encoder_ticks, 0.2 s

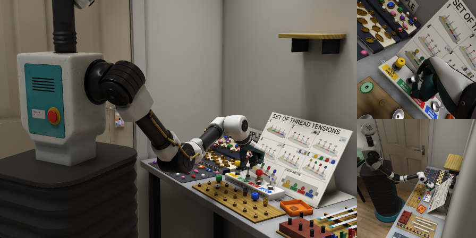R joints 34 8 70 -2 -67 13, 623 -320 67, 1 0 -100, 96 -26 1, 14, tips 17 26 107, 17 66 108, 7 44 70, -10 41 62, -21 40 56. Torso joints 422. Base. Camera -954 -917 617, 85 49 -20, 50 -87 -1
2438,2136,2844,2031,1280,2198,14,17,26,107,17,66,108,7,44,70,-10,41,62,-21,40,56,422,0,0,2048

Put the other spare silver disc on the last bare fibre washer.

2434,2135,2837,2030,1291,2199,12,17,27,106,17,64,107,7,44,70,-10,41,62,-21,39,57,422,0,0,2048
